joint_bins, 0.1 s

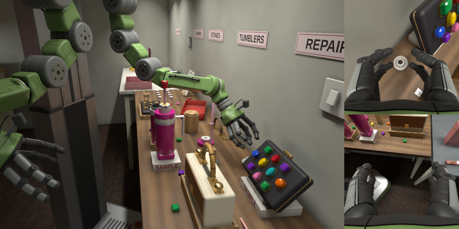R joints 85 -33 78 45 154 159 87, 259 -431 191, 57 50 -65, 64 -77 -2, 126, tips 18 -74 147, 18 74 147, -18 74 147, -18 -74 147. L joints -8 4 32 52 26 -53 84, 682 74 110, 65 -24 -72, -38 -92 -4, 38, tips 18 27 147, 18 -27 147, -18 -27 147, -18 27 147. Torso joints 834. Base. Camera 694 -777 513, -33 88 -35, 93 36 0

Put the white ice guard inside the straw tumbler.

128 128 128 128 128 128 128 255 128 128 128 128 128 128 128 128 128 128 128 128 129 132 123 123 128 134 123 78 128 128 128 128 128 128 128 128 128 128 128 128 128 128 128 128
